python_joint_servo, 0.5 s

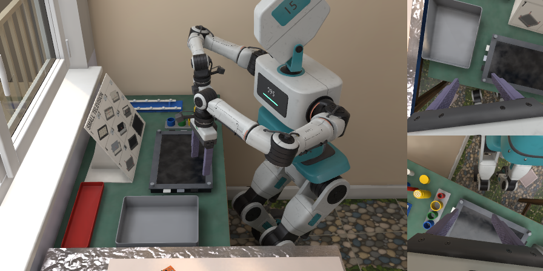R joints 107 61 -92 131 -70 95 -102, 304 -223 891, -10 3 -100, 13 99 1, 100. L joints 99 24 -82 93 -85 99 -114, 475 78 925, 8 -1 -100, -6 -100 1, 98. Torso joints 250. Base. Camera 1008 1239 1949, -35 -74 -58, -90 43 -1
right.servo_j([1.865, 1.071, -1.610, 2.291, -1.221, 1.651, -1.774])
right.gripper.move(0.100)
left.servo_j([1.732, 0.426, -1.438, 1.627, -1.483, 1.721, -1.988])
left.gripper.move(0.098)
torso.move(0.250)
base.move(0.000, 0.000, 0.000)

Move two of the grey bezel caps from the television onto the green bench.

right.servo_j([1.671, 1.316, -1.725, 2.300, -1.363, 1.572, -1.828])
right.gripper.move(0.032)
left.servo_j([1.686, 0.156, -1.499, 1.265, -1.697, 1.517, -2.202])
left.gripper.move(0.031)
